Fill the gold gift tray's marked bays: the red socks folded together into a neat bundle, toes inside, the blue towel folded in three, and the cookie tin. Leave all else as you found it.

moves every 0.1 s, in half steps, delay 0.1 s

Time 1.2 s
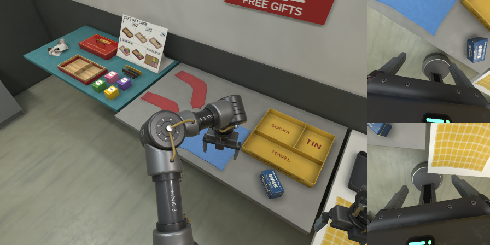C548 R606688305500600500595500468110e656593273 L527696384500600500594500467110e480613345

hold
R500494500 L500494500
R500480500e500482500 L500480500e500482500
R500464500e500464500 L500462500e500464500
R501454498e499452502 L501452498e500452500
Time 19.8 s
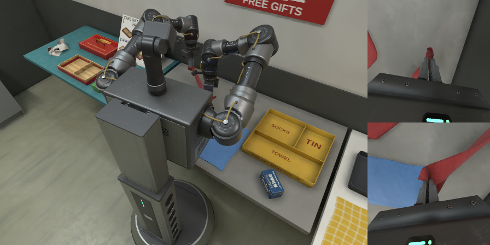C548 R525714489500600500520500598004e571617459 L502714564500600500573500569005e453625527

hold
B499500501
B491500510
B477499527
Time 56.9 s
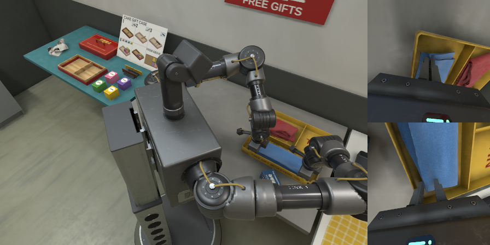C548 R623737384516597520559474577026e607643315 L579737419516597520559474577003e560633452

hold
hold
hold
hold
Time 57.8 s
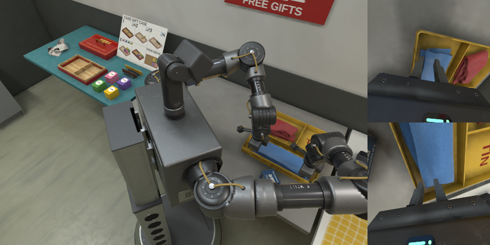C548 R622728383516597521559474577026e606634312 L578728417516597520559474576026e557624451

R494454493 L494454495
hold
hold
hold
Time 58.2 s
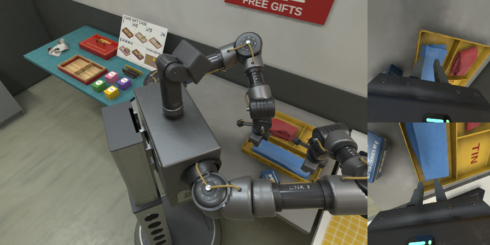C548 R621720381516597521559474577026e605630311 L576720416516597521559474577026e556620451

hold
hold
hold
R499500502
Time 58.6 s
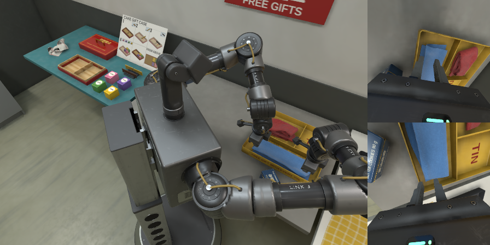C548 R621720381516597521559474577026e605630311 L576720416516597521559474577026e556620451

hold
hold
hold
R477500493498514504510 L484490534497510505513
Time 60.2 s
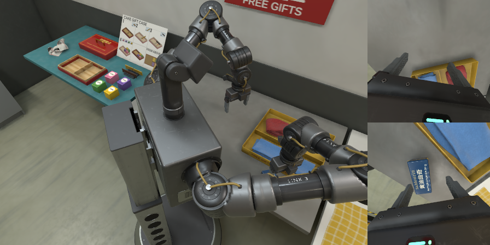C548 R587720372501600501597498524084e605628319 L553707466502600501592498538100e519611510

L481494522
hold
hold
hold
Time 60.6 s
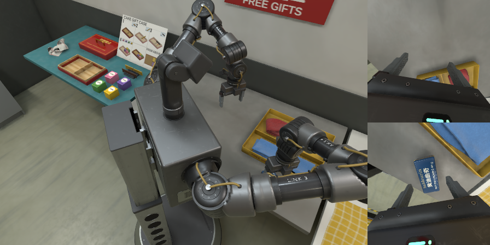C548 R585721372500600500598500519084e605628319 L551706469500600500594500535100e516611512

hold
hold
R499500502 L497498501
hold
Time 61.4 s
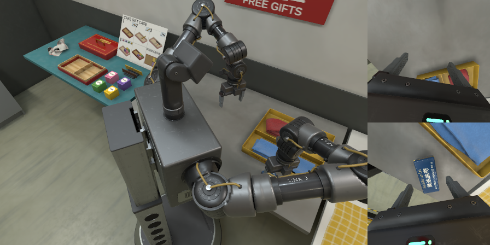C548 R585722372500600500598500519084e605629320 L550705469500600500594500535100e516611513

R497574501500504500500
R498570499 L502502501
R498554499
R498536499500500500460
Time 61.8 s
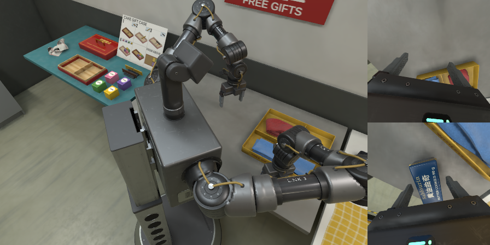C548 R585735372500600500598500518084e607639323 L551706469500600500594500535100e516611513

R499524502500500500460
R499518502500500500460
R500510500500500500460
R500504500500500500460
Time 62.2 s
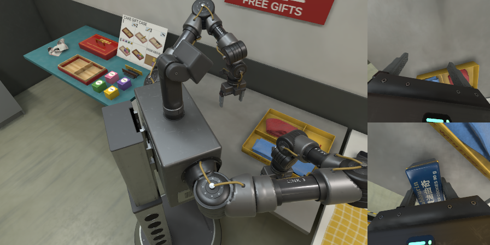C548 R585739372500600500598500518056e607642323 L551706469500600500594500535100e516611513

R501504498500500500490
R501504498500500500490
R501504498500500500490
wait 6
R500460500
R505422503500502500500
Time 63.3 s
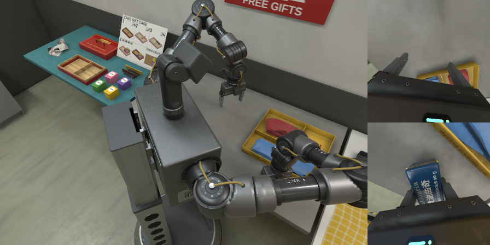C548 R585737372500600500598500518056e607641323 L551706469500600500594500535100e516611513

R526414514501512498500e487430494
R545440526500522500500e489452504
R567466540500532500500e494474513
R582484547500538500500e498494523
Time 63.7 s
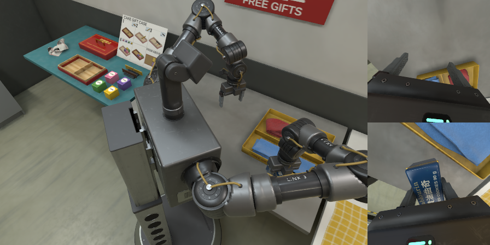C548 R592724377500600500600500505056e606630323 L550706469500600500594500535100e516611513

R587494549500540500500e499506535
R589496550501540498500e499506539
R586496551501538498500e498506547
R586494551501540498500
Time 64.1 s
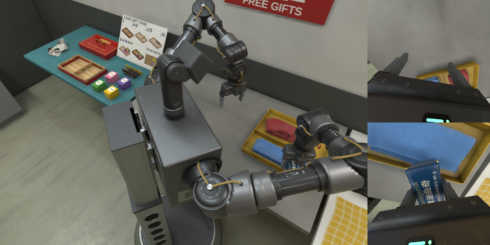C548 R610723387500600500598500478056e605631330 L551706469500600500594500535100e516611513

R586496551501540498500
R587496549501540498500 L500500500
R587496549501540498500
R586494551501540498500
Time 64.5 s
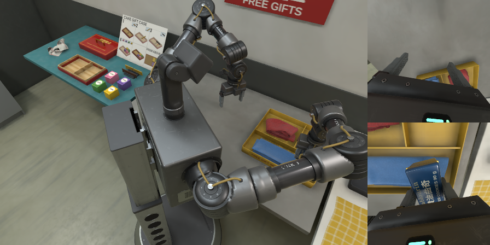C548 R627722396499600500588501452056e604634343 L551706469500600500594500535100e516611513

R586496551498540499500
R584496548498538499500e454524627
R555496534499524497500
R526494516
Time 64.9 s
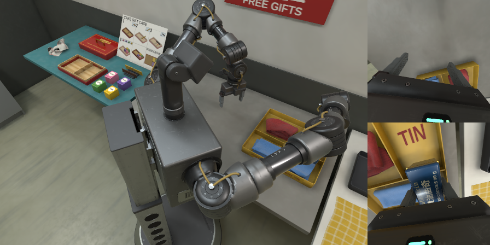C548 R642722405499600500574501433056e596639364 L551706469500600500594500535100e516611512

hold
hold
hold
hold
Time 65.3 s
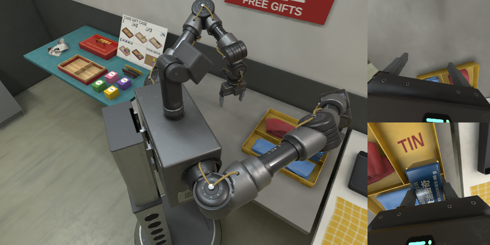C548 R642722405500600500574500433056e596639365 L551706469500600500594500535100e516611513

hold
R500500500
hold
hold
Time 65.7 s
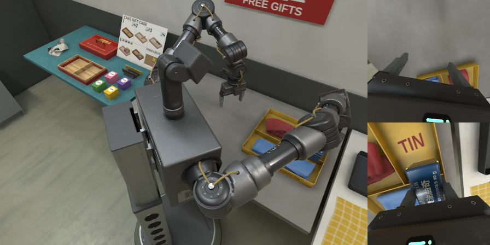C548 R642722406500600500574500433056e596640365 L551706469500600500594500535100e516611513

hold
hold
B504500504
B516500515
B530501527
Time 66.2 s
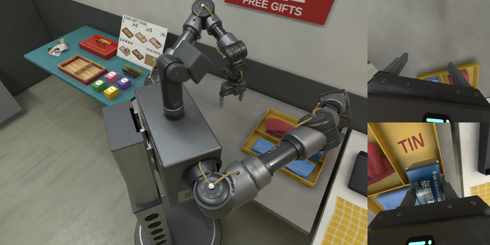C548 R643722407500600500574500433056e599640368 L551705470500600501593499536100e516611514

R506504507 L506504507 B536501532
B531501527
B515500513
L491494491
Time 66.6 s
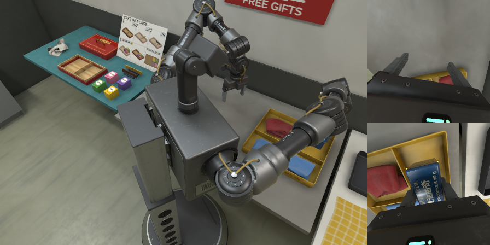C548 R653723427499600499580500439056e609640382 L556707482499600500590501544100e516611522

R485486484
hold
hold
hold
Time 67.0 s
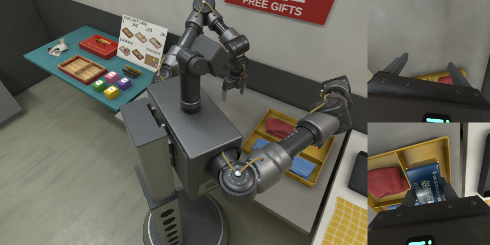C548 R651720424501600501579500439056e609639381 L553704479501600501590499543100e516611521

hold
hold
R495492496
L494494495
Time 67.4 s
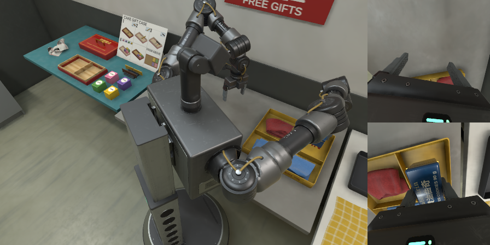C548 R652723426499600500579500439056e609640381 L556706481500600500590500543100e516611521

hold
R504506502
R502526501
R496548498
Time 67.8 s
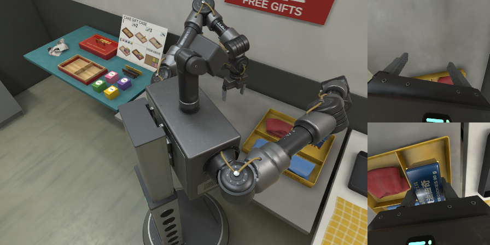C548 R652723426500600500579500439056e609641381 L555706481500600500590500543100e516611521

R495564497
R496564498500502500500
R500552500
R499536502
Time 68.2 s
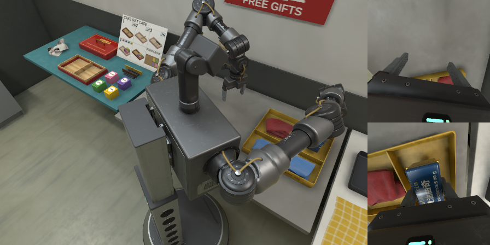C548 R651735425500600499579500439056e610649382 L555706481500600500590500543100e516611521

R499518502
hold
hold
hold
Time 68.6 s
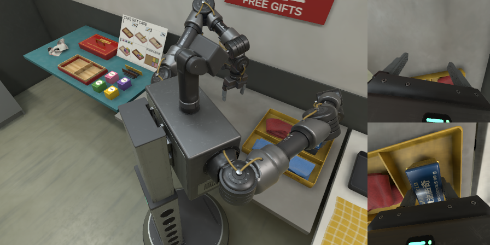C548 R651738426500600499579500439056e609651383 L555706481500600500590500543100e516611521

R501502498501500498520
hold
hold
hold
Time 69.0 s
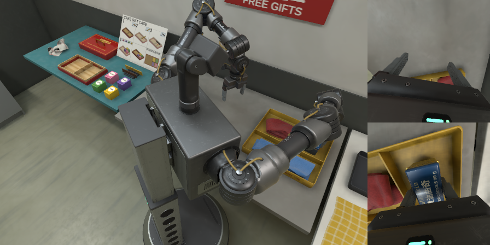C548 R651738425500600500579500439069e610651382 L555706481500600500590500543100e516611521

hold
hold
R499492502500500500508
R500454500
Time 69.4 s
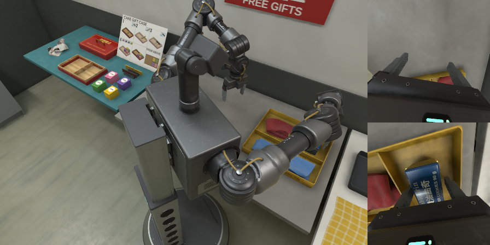C548 R651738426500600500579500439084e610650382 L555706481500600500590500543100e516611521

R500410500500500500508
R501380498
R498374499499500502508e487418499
R500376500e480422506
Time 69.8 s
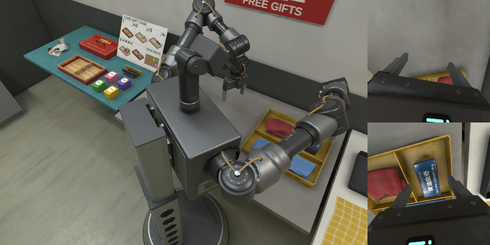C548 R651718426500600500579500439100e609637380 L555706481500600500590500543100e516611521

R500384500e474424508
R500426500500500500500e482448505
R498468499
hold
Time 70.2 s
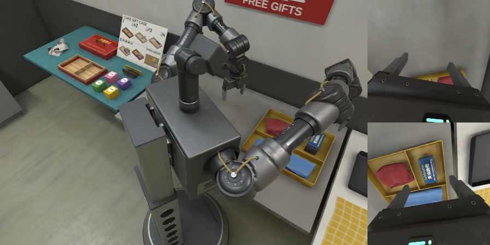C548 R651702426500600500579500439100e606626381 L555706481500600500590500543100e516611521

hold
hold
hold
hold
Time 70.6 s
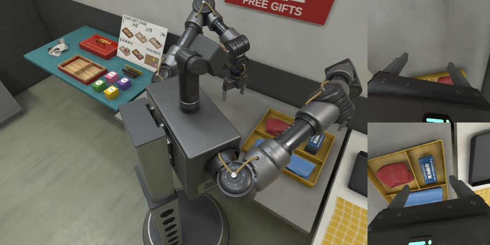C548 R651702426500600500579500439100e606626381 L555706481500600500590500543100e516611521

R502500496
hold
hold
hold
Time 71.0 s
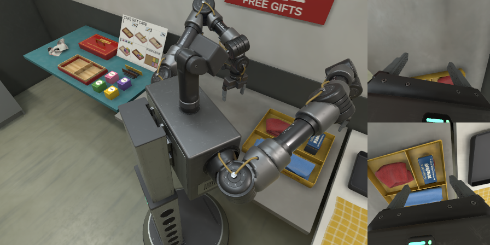C548 R652702425500600500579500439100e606626381 L555706481500600500590500543100e516611521

hold
hold
hold
hold
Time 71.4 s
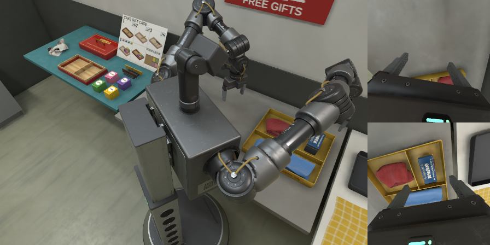C548 R652702425500600500579500439100e606626381 L555706481500600500590500543100e516611521

hold
hold
hold
hold
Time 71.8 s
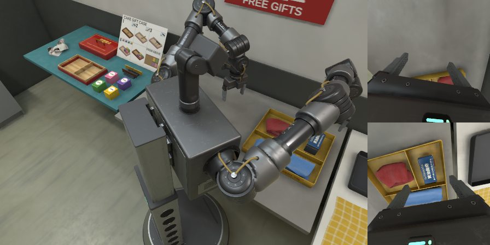C548 R652702425500600500579500439100e606626381 L555706481500600500590500543100e516611521

done
